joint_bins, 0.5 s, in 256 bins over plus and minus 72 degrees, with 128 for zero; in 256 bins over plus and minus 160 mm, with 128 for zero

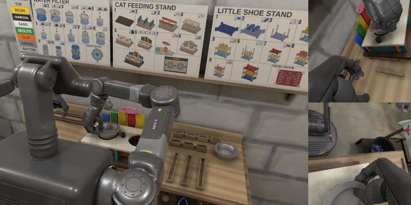R joints 113 3 -98 80 118 -73 -64, 446 95 919, 32 -18 -93, -65 67 -35, 0, tips 14 39 124, 23 51 125, 5 53 125, -10 42 56, -22 41 51. L joints 106 78 -85 110 105 -65 -15, 460 315 950, 0 -1 -100, -70 72 0, 38, tips 15 -20 124, 23 -73 125, 7 -73 126, -10 -40 66, -21 -40 60. Torso joints 201. Base. Camera -284 -342 1510, 86 22 -47, 26 -96 3

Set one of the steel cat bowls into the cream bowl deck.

122 131 130 127 130 130 123 0 128 128 128 128 128 128 128 128 128 128 128 128 128 128 128 128 128 128 128 128 128 128 101 128 128 128 128 128 128 128 128 128 128 128 128 128 128 128 128 128 128 128
